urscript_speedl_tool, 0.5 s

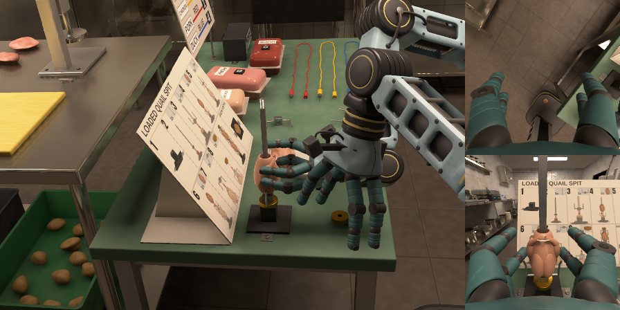R 22 588 892, -99 -2 15, 15 0 99, 76, tips 19 -46 131, 19 46 131, -19 33 132, -19 -31 132. L 111 517 631, -28 94 -20, -43 7 90, 112, tips 19 66 131, 19 -66 131, -19 -66 131, -19 66 131. Base. Camera 729, -5 53 85, 100 9 0

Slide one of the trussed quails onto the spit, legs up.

speedl(in_tool([-0.003, 0.001, 0.001, 0.00, 0.00, 0.00]), a=5) # right
rq_move(79) # right
set_thumb([0.000, 0.000, 0.000]) # right
set_index([0.000, 0.000, 0.000]) # right
set_middle([0.000, 0.026, 0.003]) # right
set_ring([0.000, -0.025, 0.004]) # right
speedl(in_tool([0.000, 0.000, 0.000, 0.00, 0.00, 0.00]), a=5) # left
rq_move(0) # left
set_thumb([0.000, 0.000, 0.000]) # left
set_index([0.000, 0.000, 0.000]) # left
set_middle([0.000, 0.000, 0.000]) # left
set_ring([0.000, 0.000, 0.000]) # left
set_base([0.000, 0.000, 0.000])
